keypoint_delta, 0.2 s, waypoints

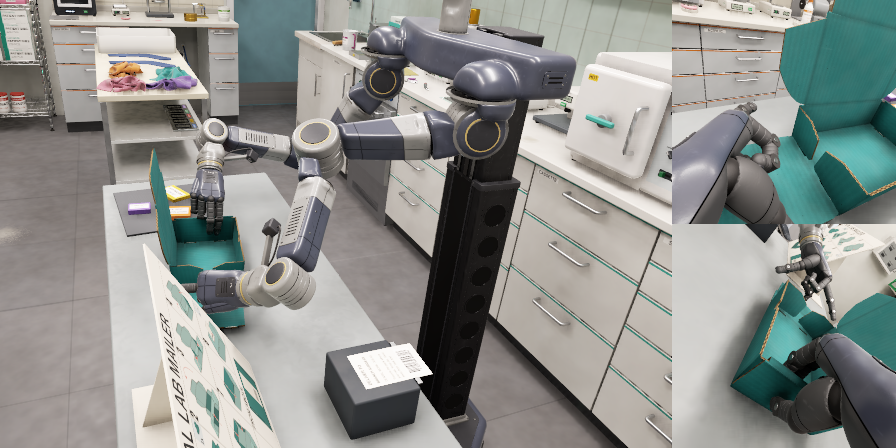R -252 623 1156, -6 97 -23, 21 -21 -96, 4, tips 15 39 124, 24 58 125, 7 59 124, -10 42 60, -21 40 55. L -188 610 890, -16 65 74, 99 7 15, 96, tips 11 30 114, 21 -42 64, 4 -154 102, -10 -38 59, -28 -60 109. Base. Camera 1519, 3 46 89, 100 -7 0

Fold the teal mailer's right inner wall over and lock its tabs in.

R500509499503500497501502506t502517493i499493497m499493497r500500498l500500498 L500500500i500500500m500500500r500499501l500500500 B500500500
